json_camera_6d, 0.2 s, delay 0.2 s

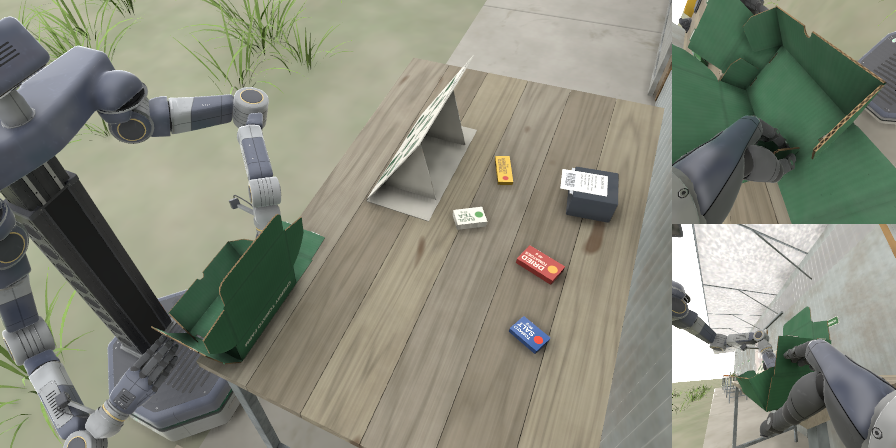R -409 289 1170, 36 -57 74, 53 -52 -66, 96, tips 15 -11 123, 21 104 125, 4 105 125, -12 106 122, -28 101 104. L -153 121 1326, 34 49 80, 39 -85 36, 19, tips 23 -45 122, 21 -59 125, 3 -100 124, -13 -107 122, -28 -103 103. Base. Camera 1922, -9 -64 -76
{"right": {"position": [-0.409, 0.289, 1.170], "rotation": [-0.764, -0.636, -0.113, 0.534, -0.524, -0.663], "gripper": 0.096, "thumb": [0.015, -0.011, 0.123], "index": [0.021, 0.104, 0.125], "middle": [0.004, 0.105, 0.125], "ring": [-0.012, 0.106, 0.122], "little": [-0.028, 0.101, 0.104]}, "left": {"position": [-0.153, 0.121, 1.326], "rotation": [-0.855, -0.191, 0.482, 0.392, -0.848, 0.358], "gripper": 0.019, "thumb": [0.023, -0.045, 0.122], "index": [0.021, -0.059, 0.125], "middle": [0.003, -0.100, 0.124], "ring": [-0.013, -0.107, 0.122], "little": [-0.028, -0.103, 0.103]}, "base": [0.000, 0.000, 0.000]}

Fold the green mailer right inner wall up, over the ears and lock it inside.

{"right": {"position": [-0.397, 0.243, 1.184], "rotation": [-0.696, -0.617, -0.367, 0.651, -0.327, -0.686], "gripper": 0.096, "thumb": [0.015, -0.011, 0.124], "index": [0.021, 0.106, 0.124], "middle": [0.004, 0.105, 0.126], "ring": [-0.012, 0.106, 0.122], "little": [-0.029, 0.104, 0.102]}, "left": {"position": [-0.149, 0.125, 1.333], "rotation": [-0.855, -0.203, 0.477, 0.390, -0.859, 0.333], "gripper": 0.004, "thumb": [0.022, -0.061, 0.115], "index": [0.021, -0.049, 0.122], "middle": [0.004, -0.108, 0.125], "ring": [-0.013, -0.106, 0.121], "little": [-0.028, -0.104, 0.102]}, "base": [0.000, 0.000, 0.000]}
